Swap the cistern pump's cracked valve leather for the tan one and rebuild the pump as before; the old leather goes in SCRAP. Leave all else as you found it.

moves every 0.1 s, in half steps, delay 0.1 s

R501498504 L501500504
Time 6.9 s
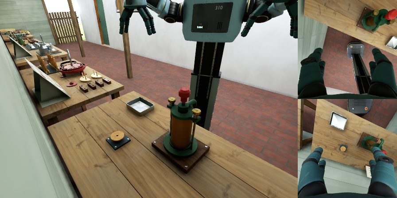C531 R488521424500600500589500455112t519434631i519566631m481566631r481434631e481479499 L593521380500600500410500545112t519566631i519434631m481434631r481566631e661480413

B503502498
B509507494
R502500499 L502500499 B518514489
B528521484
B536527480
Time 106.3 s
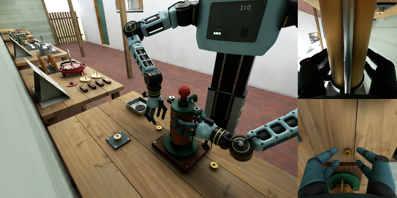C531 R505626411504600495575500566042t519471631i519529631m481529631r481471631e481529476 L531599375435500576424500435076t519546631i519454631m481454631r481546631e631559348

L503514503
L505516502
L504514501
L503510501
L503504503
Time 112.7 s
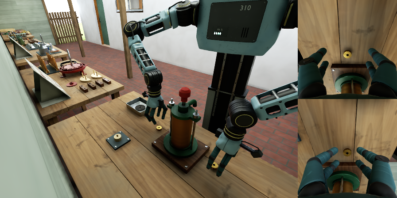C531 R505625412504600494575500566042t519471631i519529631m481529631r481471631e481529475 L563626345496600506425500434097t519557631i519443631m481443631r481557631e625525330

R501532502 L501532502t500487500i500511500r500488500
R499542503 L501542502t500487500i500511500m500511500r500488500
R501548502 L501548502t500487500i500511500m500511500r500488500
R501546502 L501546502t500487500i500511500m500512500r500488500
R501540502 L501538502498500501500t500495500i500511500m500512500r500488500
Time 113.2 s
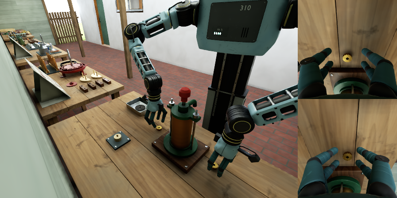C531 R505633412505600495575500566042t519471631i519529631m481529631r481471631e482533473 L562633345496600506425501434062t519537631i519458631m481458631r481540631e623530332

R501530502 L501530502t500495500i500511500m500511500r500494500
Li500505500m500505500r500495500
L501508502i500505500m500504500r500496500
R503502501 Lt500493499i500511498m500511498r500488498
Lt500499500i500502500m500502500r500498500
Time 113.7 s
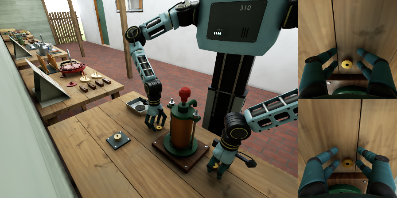C531 R505638412504600494575500566042t519471631i519529631m481529631r481471631e483535472 L562638346496600505425500434045t519530631i519468631m481469631r481531631e622532333

hold
hold
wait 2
R500500500
hold
hold
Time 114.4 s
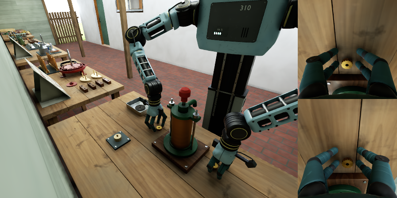C531 R505638412504600494575500566042t519471631i519529631m481529631r481471631e483535471 L562638345496600505425500434042t519529631i519471631m481471631r481529631e622533333

hold
Lm500508500r500492500
Lm500514499r500486499
Lm500519495r500481495
Lm500519494r500481494
Lm500519493r500481493
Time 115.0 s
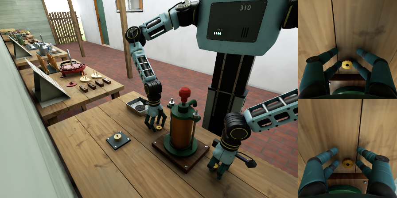C531 R504638412504600494575500566042t519471631i519529631m481529631r481471631e483535471 L562638345496600505425500434042t519529631i519471631m481480631r481520631e622533333

hold
hold
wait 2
Rm500489501r500512501
Rm500481495r500519495
Rm500481495r500519495
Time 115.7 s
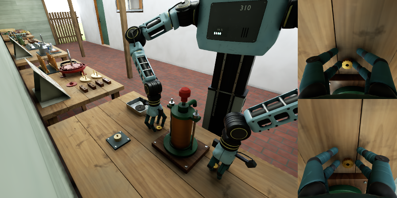C531 R504638412504600494575500566042t519471631i519529631m481521631r481479631e483535471 L562638345496600505425500434042t519529631i519471631m481481631r481519631e622533333

Rm500481493r500519493
Rm500481493r500518493
hold
Rr500518493
Rm500482493
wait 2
R503480501 L503480501
R503458501 L503458501
R499426498500496500500 L501426502500496500500
R499398496500490500500e485450522 L499400503500492500500e522442479
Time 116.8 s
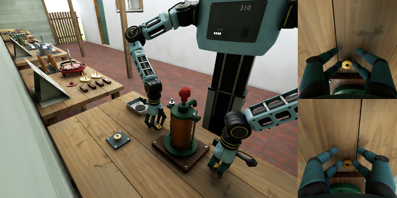C531 R505636412504600494575500566042t519471631i519529631m481519630r481481630e482534472 L562636345496600505425500434042t519529631i519471631m481481631r481519631e622531332

R497376492500482500500 L498378501500484500500e524430479
R494364489500474500500 L496364501500476500500
R493358486502470499500 L494358500500470500500
R493356486502466499500 L494354502502466499500
R492354484502464499500 L494354502502466499500
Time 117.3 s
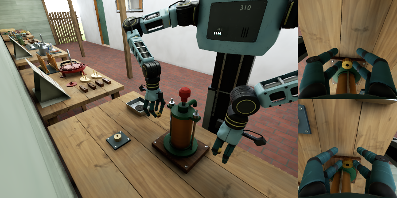C531 R503609409505600495565501576042t519471631i519530631m481519630r481481630e479521479 L561609345494600504435499424042t519529631i519471631m481481631r481519631e630515328

R494356483500464500500 L492356503502464499500
R500364477500460500500 L487364511500460500500
R511376464500456500500 L478378522500456500500e491444503
R526398448502446499500 L465398544500448500500
R542420432502440499500e493470413 L453420561502440499500
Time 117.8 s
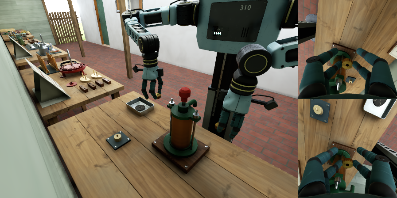C531 R503582404506600496542501591042t519471631i519530631m481519630r481481630e478513477 L558582347493600502459499409042t519529631i519471631m481481631r481519631e632504327

R555446421502434499500 L444446577502436499500
R562464417500436500500 L440466582502436499500
R555478428500446500500 L447480573500446500500
R545486446498460501500 L461488558500460500500
R529492469498476501500 L477492538501476502500
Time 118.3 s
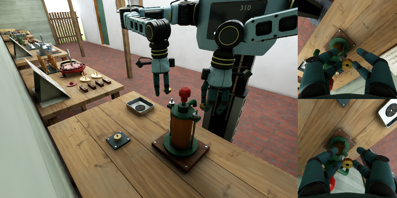C531 R513573389507600501501499600042t519471631i519529631m481519630r481481630e479510457 L547573361494600499499499400042t519529631i519471631m481481631r481519631e617500331

R518494485498486501500 L490496520501488502500
L499498509501494502500
R504498499 L501498504
hold
hold
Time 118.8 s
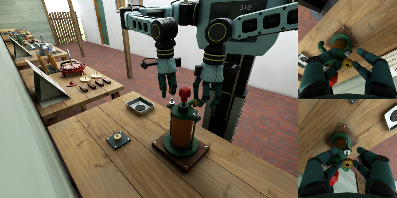C531 R515572386506600501492500600042t519471631i519529631m481519630r481481630e480510455 L545572365493600499507500400042t519529631i519471631m481481631r481519631e615499332

hold
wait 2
R501510502 L503510501
R500522500 L503522501
R500528500 L502528499
R502528499 L502528499
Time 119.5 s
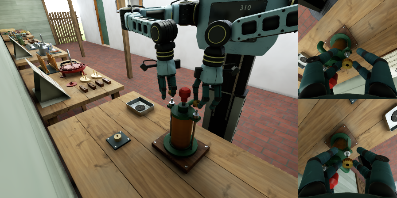C531 R515574386506600501493500600042t519471631i519529631m481519630r481481630e480511455 L544574365493600499507500400042t519529631i519471631m481481631r481519631e615500332

R503526501 L502526499
R501524502 L503524501
R501520502 L503520501
R501518502 L503518501
R503514501 L503514501
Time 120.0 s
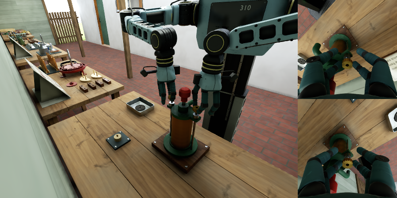C531 R515579386506600501493500600042t519471631i519529631m481519630r481481630e480513454 L544579365493600499507500400042t519529631i519471631m481481631r481519631e614503332

hold
hold
R501500502
hold
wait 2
R505498509499542498500 L502500495500542500500
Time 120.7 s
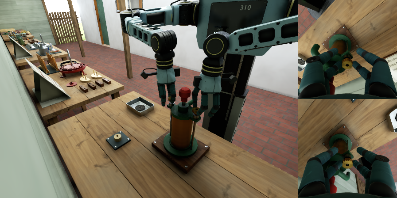C531 R515581386506600500493500600042t519471631i519530631m481519630r481481630e480514454 L545581365493600499507500400042t519529631i519471631m481481631r481519631e613504332

R508496516499582498500 L502500487500582500500
R512496521499614498500 L498498482500614500500e506500498
R514496523499626498500 L496498482500626500500
R518498521499630498500e496500520 L492498484500630500500
R521498518501632497500e498496511 L488500485500632500500
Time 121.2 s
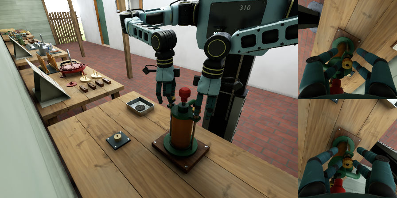C531 R516581388506600496544501590042t519471631i519530631m481519630r481481630e479515458 L544581362494600503456500410042t519529631i519471631m481481631r481519631e615504331

R524496515501632497500e501502502 L485500488501632502500
R525496510502632499500e502508493 L484500491501632502500
R525496506500632500500e504510486 L482498496501632502500
R526496502500626500500e504506480 L483498500501626502500
R519496500499592498500 L488498502500592500500
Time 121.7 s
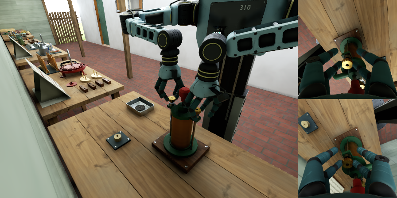C531 R519581391501600493598500519042t519471631i519529631m481519630r481481630e479516459 L541581360499600507402500480042t519529631i519471631m481481631r481519631e612506332

R513496500 L494498502498552501500
hold
hold
hold
hold
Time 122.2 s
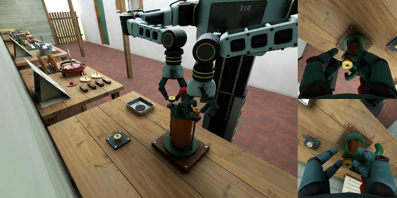C531 R521581391499600493598499479042t519471631i519529631m481519630r481481630e479516458 L539581360502600507402500520042t519529631i519471631m481481631r481519631e609507333

R502498499500498500500m500491497r500509497 L504500501m500509497r500491497
R502498499500496500500m500501500r500501500 L504500501500496500500m500501500r500501500
R503498501500494500500t500498500i500502500m500502500r500498500 Lt500502500i500498500m500498500r500502500
Rm500503500r500497500 L504500501500494500500t500503500i500497500m500497500r500503500
R503498501498494501500t500499500i500501500 L504500501500494500500t500501500i500499500
R503498501500494500500i500499500 L504500501500494500500t500499500m500498500
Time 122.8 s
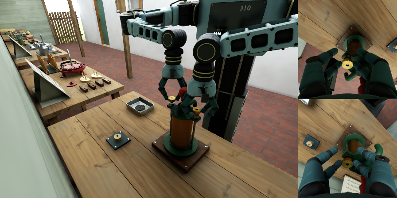C531 R521581391500600493598499482044t519470631i519530631m481522631r481478631e479516458 L539581360502600507402500519044t519530631i519470631m481479631r481522631e609507333

R503498501501494502500i500499500 L503498501500494500500
R500500500501486502500m500503500r500497500 L504498501501486502500m500493500r500506500
R494500500500448500500 L511498502501448502500m500493500
R485500499500404500500m500505500r500494500 L520498502500404500500r500506500
R480498496498372501500m500505500 L525498506500370500500
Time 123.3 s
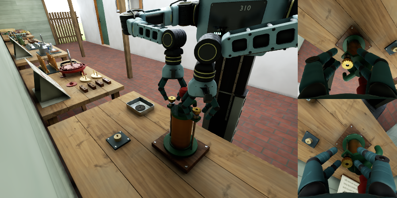C531 R521581391500600493600500493044t519469631i519530631m481525631r481476631e479516458 L539581360500600507400500508044t519530631i519469631m481473631r481527631e610507333

R481498494498364501500r500496500 L525500510500364500500t500501500
R487498494498396501500 L518500509500398500500
L510500505502442499500
hold
L503498501
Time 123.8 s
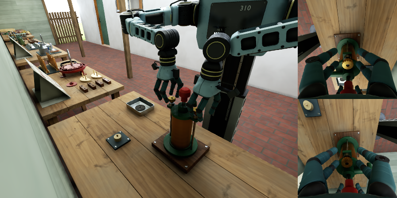C531 R517581390505600494578500563044t519469631i519530631m481529631r481471631e479515460 L543581361495600505422500437045t519530631i519469631m481470631r481530631e614506331

L503498501500498500500
hold
hold
hold
R483502523t500505500i500495500m500496500r500504500e497494527 L485502522t500495500i500505500m500505500r500495500
R468504535e494492544 L469502534
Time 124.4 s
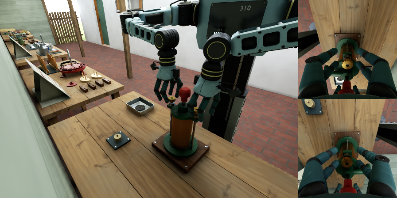C531 R517581390505600494576500566043t519470631i519529631m481529631r481471631e479515461 L543581361495600505425500434043t519529631i519470631m481471631r481529631e614506331

R471502508t500505500i500495500m500496500r500504500 L471502508i500506500m500505500
R490502465t500504499i500495499m500495499r500505499 L489500468t500497499i500507498m500506499r500494499
R530500445t500513496i500481494m500482495r500518495 L528500446t500487496i500520493m500519494r500481494
R563498450t500504499i500494499m500495499r500506499 L561500451t500495499i500508498m500507498r500493498
R564498488t500498501i500503501m500497500r500497501 L565502486t500491498i500514496m500522494r500486496
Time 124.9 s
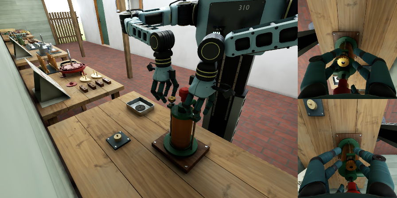C531 R515581389505600495575499566019t519481629i519517629m481527631r481483629e479515460 L541581360496600506424501435019t519519629i519484628m481473631r481517629e612506332

R538500529m500498501 L539502527t500506502i500490503m500502500r500510503e513492495
R489500559500500500500m500501501r500494502 L488500557t500506502e464494513
R448498563 L448498563r500512503e431496526
R439500526t500499500 L438498530r500506501e442504522
R455500482r500506499 L457498485r500500501e475510509
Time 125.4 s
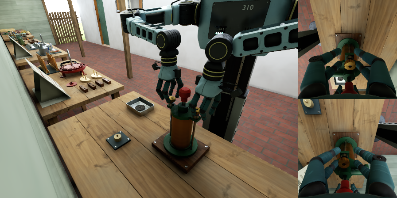C531 R517581392505600495575500566030t519477631i519523631m481524631r481471632e478515462 L543582363495600506425500434029t519523631i519477631m481478631r481528631e614505331

R506498445 L507498447m500498500r500498500e525504491
R552500435r500501500e513504423 L552502435m500499500r500497500
R569500472e509504452 L568502470
R552498516 L554500515
R503500556 L505500557
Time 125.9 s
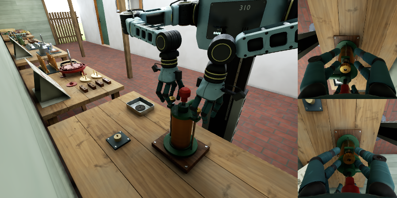C531 R521582386505600495575500566031t519476631i519523631m481525631r481476631e480515455 L547582357495600506425500434031t519524631i519476631m481475631r481525631e618504330

R457498570 L459498570
R439500538 L437496537
R447500495r500507499 L446498496r500494499
R492498452 L492498452
R538498432r500502499 L538500434
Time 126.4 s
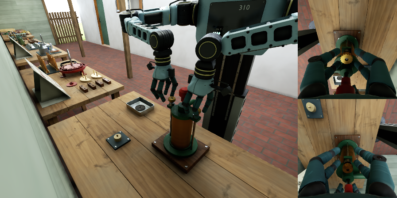C531 R513582393505600494575500566031t519476631i519524631m481524631r481475631e478514464 L538581364496600505424500435031t519524631i519476631m481476631r481525631e610505333

R565498460 L566500460r500499500
R563498499 L563502499
R520500546r500499500 L522502545m500505499
R474500571 L474498571m500502500r500501500
R443500550e489486561 L443498550
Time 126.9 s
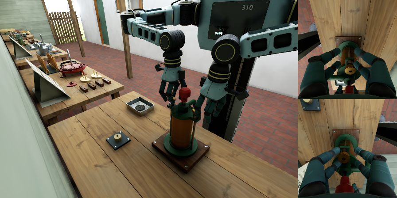C531 R520581390504600494575500566031t519476631i519524631m481524631r481471632e479515460 L546582361495600505425500434031t519524631i519476631m481476631r481527632e616505331

R439500513r500505499e496488525 L437498514r500496499
R473498465r500507499 L474498467r500494499
R520498436r500503500 L520498436
R558498448r500501500 L558500448r500499500
R570498482 L569500480
